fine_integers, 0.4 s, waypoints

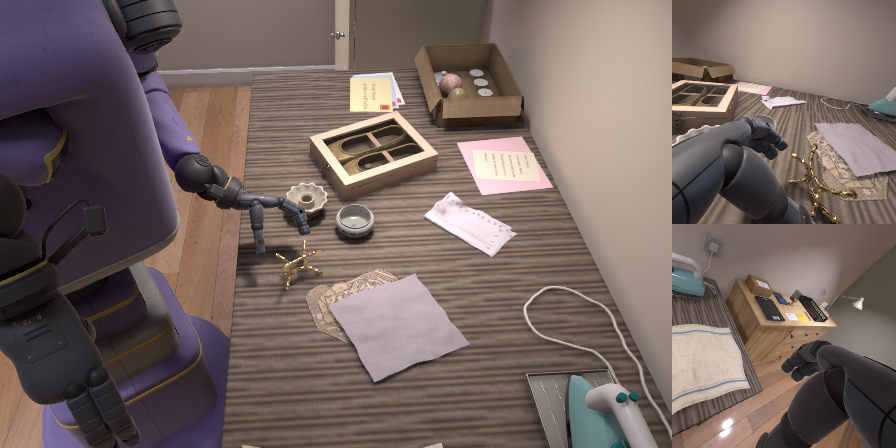R 552 15 359, 0 0 -100, 100 0 0, 83, tips 17 -11 104, 26 92 107, 7 92 107. L 236 362 69, 74 0 -68, 0 -100 0, 80, tips 17 7 105, 26 -88 107, 7 -88 107. Camera 867 75 841, -57 37 -73, 55 84 0
55203,1471,35881,-22216,-22207,37,8260,1667,-1083,10422,2632,9175,10657,718,9175,10657,23586,36163,6880,28720,-38,12643,7977,1673,743,10531,2632,-8794,10665,718,-8794,10665

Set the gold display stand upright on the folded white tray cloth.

55191,1471,35891,-22219,-22208,24,8260,1666,-1081,10422,2632,9174,10657,718,9174,10657,25917,36301,4796,28705,-74,12642,7973,1673,643,10531,2632,-8739,10658,718,-8739,10658
